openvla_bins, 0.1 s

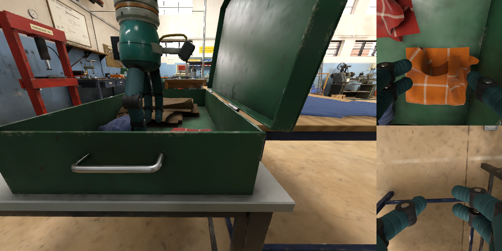R 480 105 98, 0 94 35, -100 0 -1, 29, tips 0 -23 145, 12 22 147, -12 23 146. L -75 -8 249, -1 94 34, 0 34 -94, 62, tips 0 41 145, 12 -39 147, -12 -39 146. Base. Head 0 20. Camera 171, 0 -94 -34

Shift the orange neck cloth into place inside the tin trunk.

128 128 128 128 128 128 58 128 128 128 128 128 128 128 128 128 127 128 129 128 119 125 121 128 127 128 128 130 128 128 129 128 128 128 128 128 128
